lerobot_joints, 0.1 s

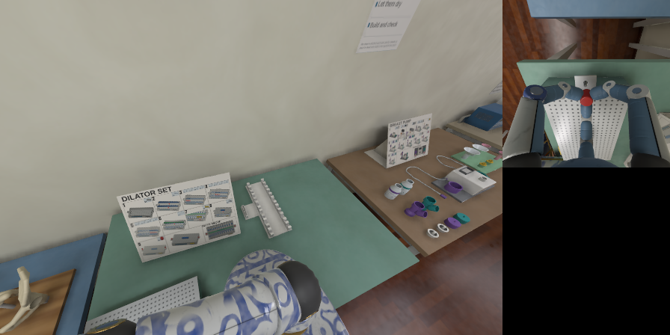R joints -94 60 -24 58 22 66 101, 139 607 88, 0 0 -100, 87 -49 0, 12, tips 0 -13 131, 13 7 131, -12 7 131. Torso joints 581. Base. Camera 17 123 769, 67 -25 -70, -34 -94 0
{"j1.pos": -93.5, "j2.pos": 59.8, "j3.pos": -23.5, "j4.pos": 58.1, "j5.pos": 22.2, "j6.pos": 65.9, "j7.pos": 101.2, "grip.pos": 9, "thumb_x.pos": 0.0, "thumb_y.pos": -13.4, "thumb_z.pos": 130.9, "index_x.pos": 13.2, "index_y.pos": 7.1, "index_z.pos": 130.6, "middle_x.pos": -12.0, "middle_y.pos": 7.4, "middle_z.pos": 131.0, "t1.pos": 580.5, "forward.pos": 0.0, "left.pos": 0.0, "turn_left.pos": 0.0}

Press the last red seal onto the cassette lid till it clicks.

{"j1.pos": -93.5, "j2.pos": 59.8, "j3.pos": -23.5, "j4.pos": 58.5, "j5.pos": 22.3, "j6.pos": 65.5, "j7.pos": 101.0, "grip.pos": 0, "thumb_x.pos": 0.0, "thumb_y.pos": 1.0, "thumb_z.pos": 120.1, "index_x.pos": -5.8, "index_y.pos": -3.9, "index_z.pos": 114.6, "middle_x.pos": 6.0, "middle_y.pos": -6.6, "middle_z.pos": 113.0, "t1.pos": 580.5, "forward.pos": 0.1, "left.pos": 0.1, "turn_left.pos": 0.0}
